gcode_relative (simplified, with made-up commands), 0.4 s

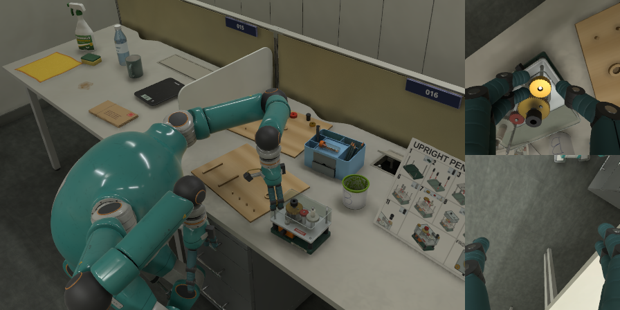R 343 -265 225, 0 0 -100, 0 100 0, 126, tips 0 -75 146, 12 74 147, -12 74 147. L 443 102 130, 6 0 -100, -44 90 -3, 31, tips 0 25 145, 12 -23 146, -12 -23 147. Base. Camera 731 -1062 1196, -27 76 -59, 96 28 -7

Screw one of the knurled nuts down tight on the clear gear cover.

T2 G91 G1 X-0.3 Y-1.2 Z0.5 A0.2 B0.7 C45.7 S31.0
